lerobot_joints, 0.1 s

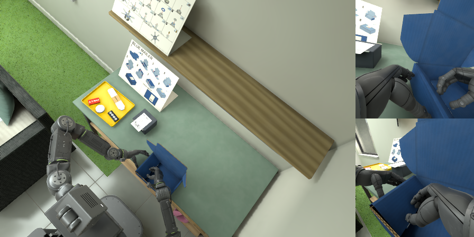R joints 29 40 -54 118 46 -46 57, 431 2 52, -20 64 -74, 96 29 0, 22, tips 12 22 105, 17 57 105, 3 57 105, -10 57 102, -23 59 92. L joints 74 57 -117 122 155 28 -14, 450 77 53, 7 -82 -57, -100 -9 0, 81, tips 12 11 103, 18 -89 104, 3 -89 106, -10 -90 102, -24 -88 86. Torso joints 699. Base. Camera 186 -206 1505, 39 20 -90, 67 -73 12
{"right_j1.pos": 29.3, "right_j2.pos": 39.6, "right_j3.pos": -54.3, "right_j4.pos": 117.6, "right_j5.pos": 46.1, "right_j6.pos": -45.9, "right_j7.pos": 57.4, "right_grip.pos": 27, "right_thumb_x.pos": 12.4, "right_thumb_y.pos": 22.1, "right_thumb_z.pos": 104.7, "right_index_x.pos": 17.4, "right_index_y.pos": 56.6, "right_index_z.pos": 105.3, "right_middle_x.pos": 3.1, "right_middle_y.pos": 56.8, "right_middle_z.pos": 105.3, "right_ring_x.pos": -10.3, "right_ring_y.pos": 57.2, "right_ring_z.pos": 102.4, "right_little_x.pos": -23.0, "right_little_y.pos": 58.7, "right_little_z.pos": 91.6, "left_j1.pos": 74.0, "left_j2.pos": 57.2, "left_j3.pos": -116.6, "left_j4.pos": 121.6, "left_j5.pos": 155.1, "left_j6.pos": 28.3, "left_j7.pos": -14.1, "left_grip.pos": 100, "left_thumb_x.pos": 12.3, "left_thumb_y.pos": 10.7, "left_thumb_z.pos": 103.1, "left_index_x.pos": 17.6, "left_index_y.pos": -89.0, "left_index_z.pos": 104.2, "left_middle_x.pos": 3.3, "left_middle_y.pos": -89.4, "left_middle_z.pos": 105.5, "left_ring_x.pos": -10.4, "left_ring_y.pos": -89.9, "left_ring_z.pos": 102.3, "left_little_x.pos": -23.7, "left_little_y.pos": -87.8, "left_little_z.pos": 85.8, "t1.pos": 698.5, "forward.pos": 0.0, "left.pos": 0.0, "turn_left.pos": 0.0}

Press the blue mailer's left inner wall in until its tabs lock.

{"right_j1.pos": 31.2, "right_j2.pos": 37.0, "right_j3.pos": -56.8, "right_j4.pos": 112.9, "right_j5.pos": 49.3, "right_j6.pos": -44.0, "right_j7.pos": 52.5, "right_grip.pos": 28, "right_thumb_x.pos": 12.5, "right_thumb_y.pos": 22.1, "right_thumb_z.pos": 104.7, "right_index_x.pos": 17.4, "right_index_y.pos": 56.3, "right_index_z.pos": 105.1, "right_middle_x.pos": 3.4, "right_middle_y.pos": 58.0, "right_middle_z.pos": 106.0, "right_ring_x.pos": -10.9, "right_ring_y.pos": 57.8, "right_ring_z.pos": 102.6, "right_little_x.pos": -23.1, "right_little_y.pos": 58.9, "right_little_z.pos": 91.6, "left_j1.pos": 74.0, "left_j2.pos": 57.1, "left_j3.pos": -116.6, "left_j4.pos": 121.5, "left_j5.pos": 155.1, "left_j6.pos": 28.4, "left_j7.pos": -14.1, "left_grip.pos": 100, "left_thumb_x.pos": 13.2, "left_thumb_y.pos": 11.3, "left_thumb_z.pos": 103.2, "left_index_x.pos": 17.6, "left_index_y.pos": -88.5, "left_index_z.pos": 104.2, "left_middle_x.pos": 3.3, "left_middle_y.pos": -89.4, "left_middle_z.pos": 105.6, "left_ring_x.pos": -10.4, "left_ring_y.pos": -89.7, "left_ring_z.pos": 102.3, "left_little_x.pos": -24.0, "left_little_y.pos": -87.6, "left_little_z.pos": 86.1, "t1.pos": 698.5, "forward.pos": 0.0, "left.pos": 0.0, "turn_left.pos": 0.0}
